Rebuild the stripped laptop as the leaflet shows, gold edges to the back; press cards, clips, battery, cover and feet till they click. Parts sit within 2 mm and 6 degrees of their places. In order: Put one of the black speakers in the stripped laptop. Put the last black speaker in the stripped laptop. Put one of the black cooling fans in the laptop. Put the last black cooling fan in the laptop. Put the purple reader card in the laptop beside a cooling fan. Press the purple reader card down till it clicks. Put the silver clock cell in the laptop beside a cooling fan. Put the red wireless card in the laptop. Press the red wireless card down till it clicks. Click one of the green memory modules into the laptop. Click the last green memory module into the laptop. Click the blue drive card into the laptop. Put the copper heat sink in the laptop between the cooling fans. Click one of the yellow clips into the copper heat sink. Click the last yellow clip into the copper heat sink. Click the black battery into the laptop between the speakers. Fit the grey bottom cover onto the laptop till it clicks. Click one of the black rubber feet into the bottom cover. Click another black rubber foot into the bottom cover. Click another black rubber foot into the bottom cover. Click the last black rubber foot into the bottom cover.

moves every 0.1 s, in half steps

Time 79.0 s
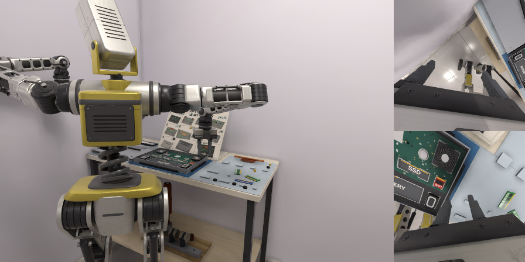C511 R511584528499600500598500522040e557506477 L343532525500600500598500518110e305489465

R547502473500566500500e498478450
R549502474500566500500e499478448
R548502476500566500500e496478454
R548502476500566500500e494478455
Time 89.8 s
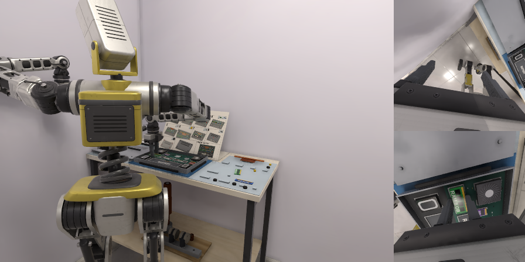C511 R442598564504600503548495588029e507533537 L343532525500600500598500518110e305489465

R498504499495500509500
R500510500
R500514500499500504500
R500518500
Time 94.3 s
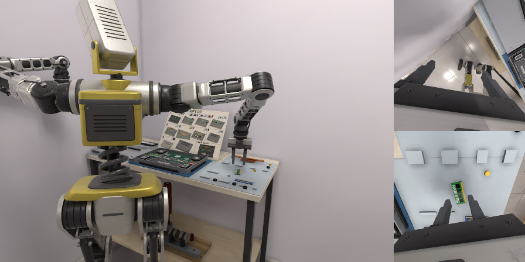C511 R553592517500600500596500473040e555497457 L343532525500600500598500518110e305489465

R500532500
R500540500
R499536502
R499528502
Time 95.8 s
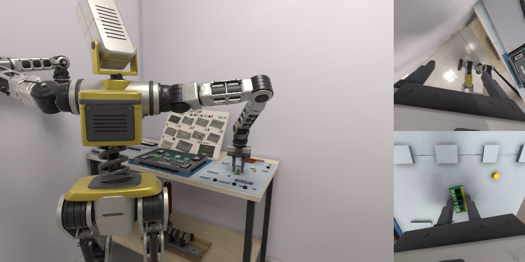C511 R553602517500600500596500473029e557500463 L343532525500600500598500518110e305489465

R497460501500498500500e496494473
R487434506500488500500
R470422512500478500500
R436436527498466499500
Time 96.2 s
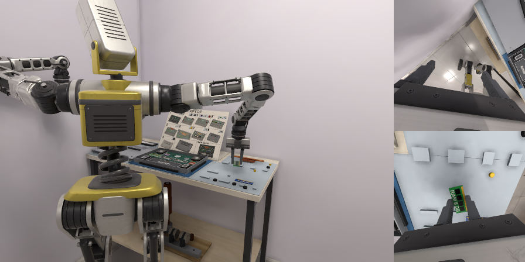C511 R551592518500600501598500479029e555498457 L343532525500600500598500518110e305489465

R402462542498456499500
R385484548500452500500
R381496548499454502500
R379500547499454502500
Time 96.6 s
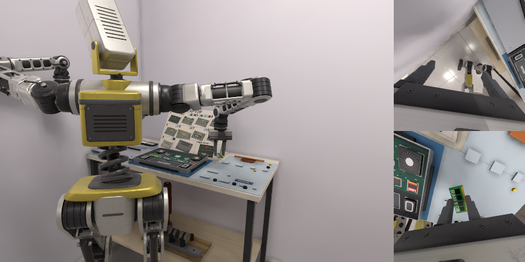C511 R527584528500600500599500515029e557502468 L343532525500600500598500518110e305489465

R378500549500452500500
R380500550500452500500
R380500550499454502500
R380500550501454503500
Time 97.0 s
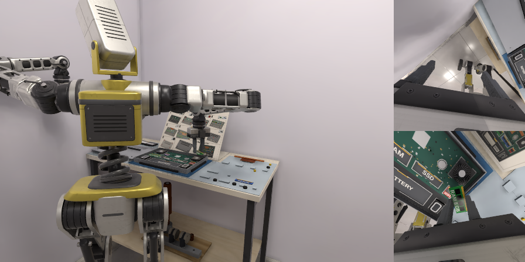C511 R500585538500600499587500548029e554515493 L343532525500600500598500518110e305489465

R381500548502452501500e441548619
R381502548502452501500
R382504549500454500500
R391514544500458500500
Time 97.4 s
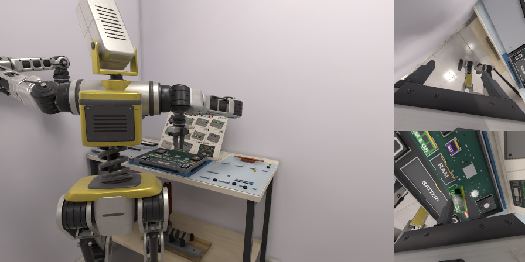C511 R475585549500600499565500576029e539525517 L343532525500600500598500518110e305489465

R406526537502462501500
R442536523502474501500
R472536511501486503500
R492524503499494502500
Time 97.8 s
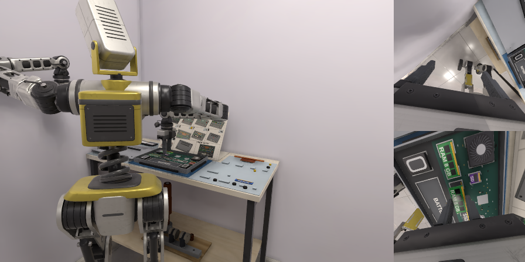C511 R461591554500600500549500587029e527531526 L343532525500600500598500518110e305489465

R497510501500498500500
hold
hold
hold
hold
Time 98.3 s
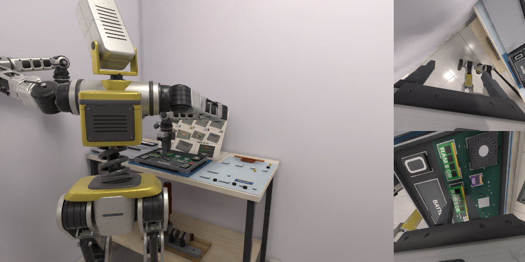C511 R460593554500600500547500588029e527531527 L343532525500600500598500518110e305489465

hold
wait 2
R502508501503500497500
R504516500505500493500
R503518499504500495500
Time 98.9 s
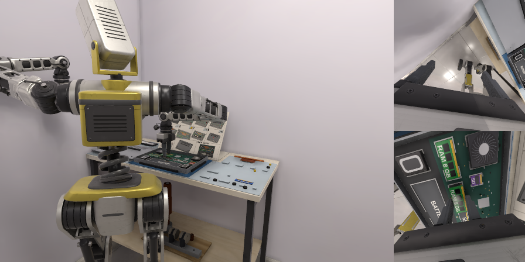C511 R461595554503600502548497588029e526532527 L343532525500600500598500518110e305489465

R500516500503500497500
R500514500
R500512500
R500508500
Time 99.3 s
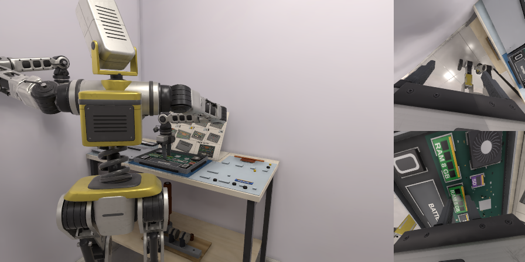C511 R461598554504600503548495588029e526533527 L343532525500600500598500518110e305489465

hold
R496502499
R494502500
R498502499497500503500
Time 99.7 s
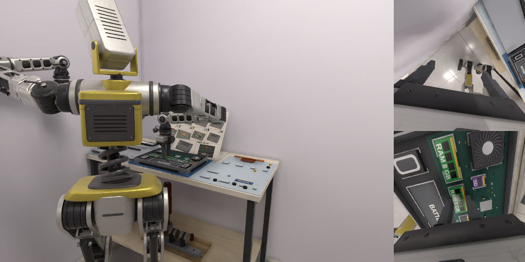C511 R460598554504600503547495588029e525533527 L343532525500600500598500518110e305489465

R500504500495500509500
R500508500495500507500
R500514500
R500518500e499498502
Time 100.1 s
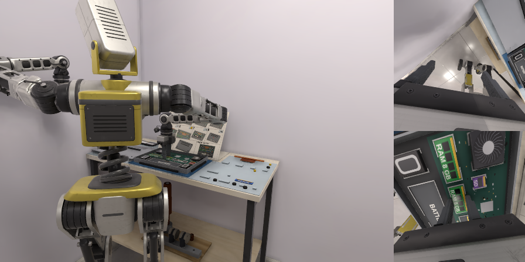C511 R460598554500600500548500588029e526534526 L343532525500600500598500518110e305489465

R502522501
R500522500
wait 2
R500510500
R500502500498500499510
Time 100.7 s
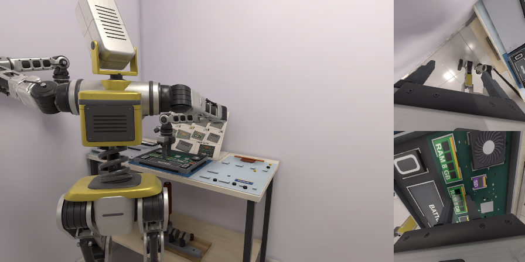C511 R460599554500600500548500588029e526533526 L343532525500600500598500518110e305489465

R500500500500500500507
R500494500
R501478498
R505458498500500500496
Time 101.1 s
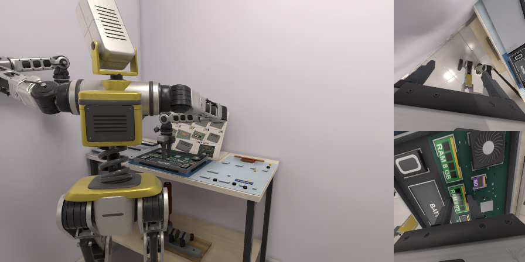C511 R460598554500600500547500588036e527532526 L343532525500600500598500518110e305489465

R523444485
R547444467
R574466447
R594488435
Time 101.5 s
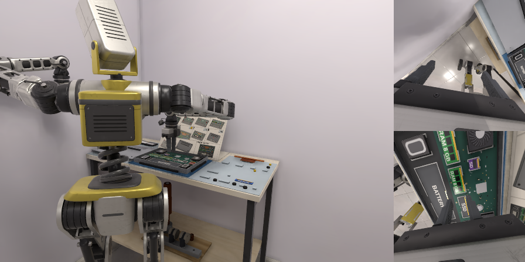C511 R468587549500600501547499588032e537526519 L343532525500600500598500518110e305489465

R600500429
R601500428
R601500428
R603500428498500499500
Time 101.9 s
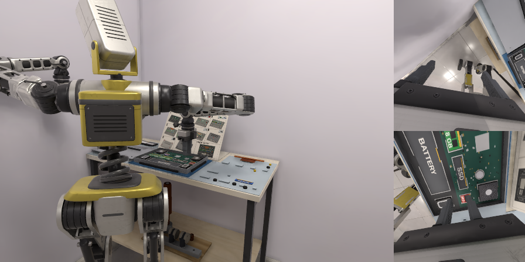C511 R492586532500600501547499588032e553517495 L343532525500600500598500518110e305489465

R603502428
R601502428
R600500429e499432369
R601498428e483438373
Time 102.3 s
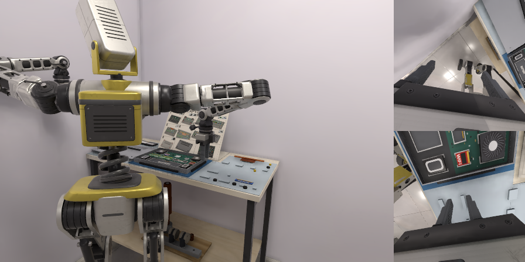C511 R514587517500600500547500588032e557501467 L343532525500600500598500518110e305489465

R602500430
R603500428
R603500428
R600502429e461464429
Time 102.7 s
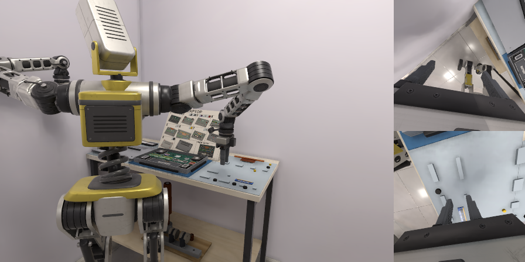C511 R536587501500600500548500588032e550489445 L343532525500600500598500518110e305489465

R592508435e470482445
R579514445
R555522463
R529524481
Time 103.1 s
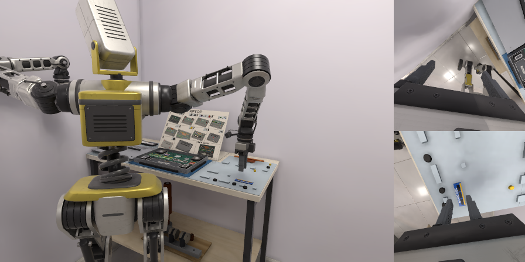C511 R553590490500600500548500588032e545486437 L343532525500600500598500518110e305489465

R511518494
R503508497
hold
hold
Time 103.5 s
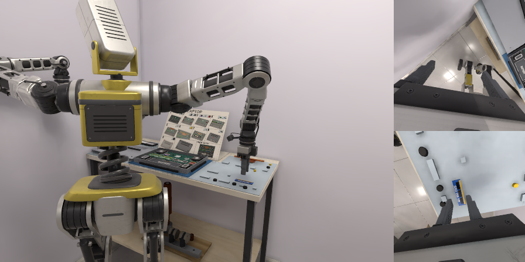C511 R555592489500600500547500588032e546487437 L343532525500600500598500518110e305489465

R500500500
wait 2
R500516500
R499532502
R501540503
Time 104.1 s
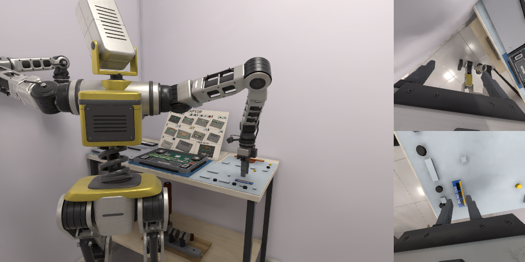C511 R555595489500600500548500588032e548489439 L343532525500600500598500518110e305489465

R502536501
R500528500
R500520500e507514505
R500510500
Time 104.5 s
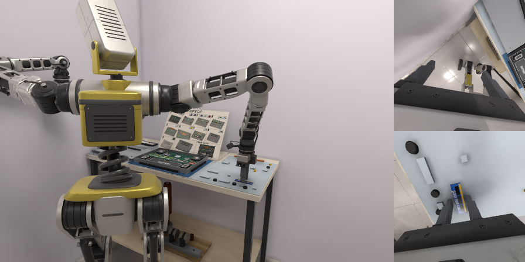C511 R555602489500600500547500588032e550492442 L343532525500600500598500518110e305489465

R500504500
hold
hold
R500500500500500500481
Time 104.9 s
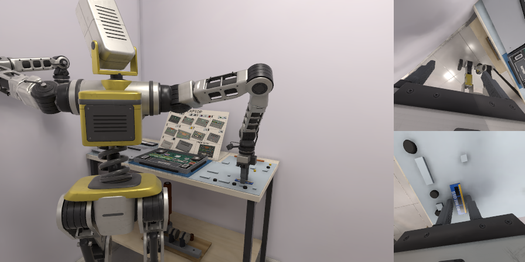C511 R555602489500600500547500588027e550492442 L343532525500600500598500518110e305489465

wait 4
R500500500500500500490
hold
hold
R500482500
R497462501
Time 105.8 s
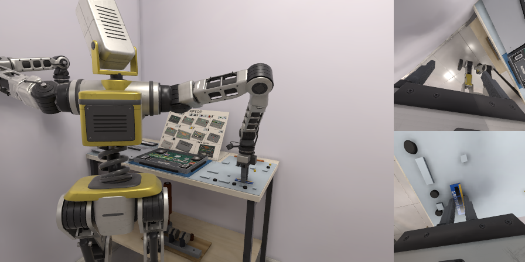C511 R555602489500600500547500588021e550492442 L343532525500600500598500518110e305489465

R492440505
R479426515
R451436537e488482491
R422456558e509502521
